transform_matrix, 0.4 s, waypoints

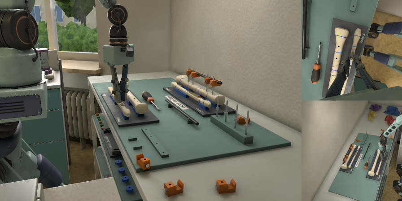R 346 89 82, 0 0 -100, -89 -46 0, 16. Base. Camera 130 -842 357, 32 90 -29, 94 -34 0
matrix: 0.458 -0.889 0.002 0.346 -0.889 -0.458 -0.001 0.089 0.002 -0.001 -1.000 0.082; gripper: 0.016
base: 0.000 0.000 0.000

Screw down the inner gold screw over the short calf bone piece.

matrix: 0.592 -0.806 0.002 0.346 -0.806 -0.592 -0.001 0.088 0.002 -0.001 -1.000 0.080; gripper: 0.007
